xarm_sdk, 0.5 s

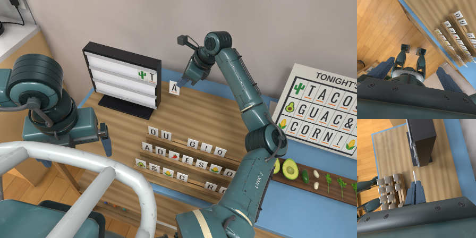R 582 -310 253, 23 39 -89, 85 -52 -1, 1. L 289 -7 380, 0 0 -100, 0 -100 0, 110. Base. Camera 15 -125 832, 57 -19 -80, -24 -97 7
right.set_servo_cartesian([581.5, -309.7, 253.3, -179.3, -26.8, 58.3])
right.set_gripper_position(10)
left.set_servo_cartesian([288.7, -7.3, 379.6, 179.9, -0.1, 0.1])
left.set_gripper_position(850)
base.move(0.0, 0.0, 0.0)

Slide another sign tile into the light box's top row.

right.set_servo_cartesian([607.3, -294.9, 263.8, -179.8, -26.7, 58.3])
right.set_gripper_position(2)
left.set_servo_cartesian([288.6, -7.2, 379.5, 179.9, 0.0, 0.1])
